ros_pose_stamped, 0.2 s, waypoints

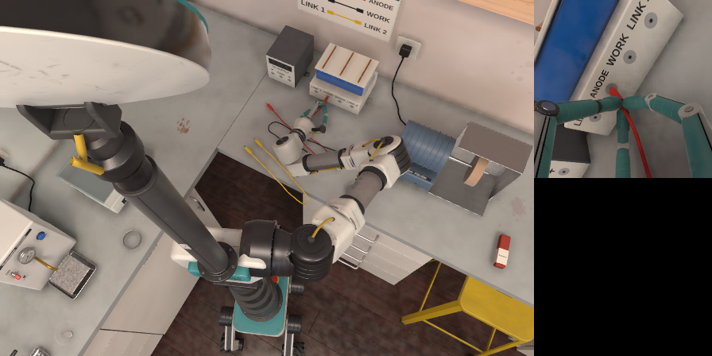R 675 -210 939, 85 -37 -38, -35 15 -93, 2, tips 0 -9 199, 6 3 199, -7 4 199. Base. Camera -176 -207 2282, 37 12 -92, 11 -99 -8
pose: {position: {x: 0.6751, y: -0.2100, z: 0.9392}, orientation: {x: -0.455, y: 0.695, z: -0.465, w: 0.306}}
gripper: {position: 0.0022}
thumb: {thumb_x: 0.0000, thumb_y: -0.0085, thumb_z: 0.1988}
index: {index_x: 0.0056, index_y: 0.0031, index_z: 0.1995}
middle: {middle_x: -0.0066, middle_y: 0.0038, middle_z: 0.1994}
base: {forward: 0.0000, left: 0.0000, turn_left: 0.000}

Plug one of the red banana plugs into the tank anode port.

pose: {position: {x: 0.6750, y: -0.2101, z: 0.9393}, orientation: {x: -0.455, y: 0.695, z: -0.464, w: 0.306}}
gripper: {position: 0.0221}
thumb: {thumb_x: 0.0000, thumb_y: 0.0105, thumb_z: 0.1914}
index: {index_x: -0.0189, index_y: -0.0108, index_z: 0.1868}
middle: {middle_x: 0.0175, middle_y: -0.0102, middle_z: 0.1876}
base: {forward: 0.0000, left: 0.0001, turn_left: 0.000}
